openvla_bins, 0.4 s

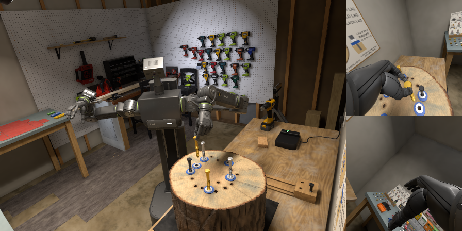R -502 21 1098, 1 96 -29, -18 -28 -94, 81, tips 13 -10 103, 18 89 104, 3 90 105, -11 90 102, -24 88 86. L 101 92 909, -30 90 33, -11 -37 92, 7, tips 14 -25 105, 13 -51 106, 6 -37 53, -9 -36 47, -18 -35 43. Base. Camera 1566, -12 -92 -38

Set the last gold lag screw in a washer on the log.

128 128 128 128 128 128 255 128 128 128 128 128 128 128 128 128 128 128 128 128 128 128 127 146 146 125 128 130 0 128 128 128 128 128 128 128 128 128 128 128 128 128 128 128 128 128 128
